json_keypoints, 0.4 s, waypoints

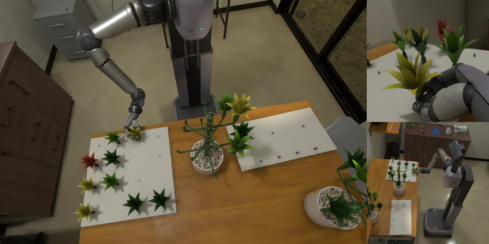R 450 -342 33, 81 33 -49, 38 -93 0, 7, tips 12 28 104, 20 47 105, 5 49 105, -8 34 52. Base. Camera 826 -106 807, -48 -1 -88, 13 99 -9
{"arm": {"points": [353.2, -380.7, 92.3, 444.9, -329.0, 33.1, 455.0, -354.2, 33.1], "thumb": [12.4, 28.0, 104.1], "index": [20.1, 46.9, 105.2], "middle": [5.3, 48.6, 105.0], "ring": [-8.2, 34.0, 51.6]}, "base": [0.0, 0.0, 0.000]}

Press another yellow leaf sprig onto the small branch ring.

{"arm": {"points": [380.6, -349.4, 151.0, 471.3, -297.1, 91.6, 479.5, -315.3, 91.5], "thumb": [13.4, 37.1, 101.0], "index": [18.5, 42.3, 103.5], "middle": [4.6, 43.9, 103.5], "ring": [-8.2, 34.0, 49.3]}}
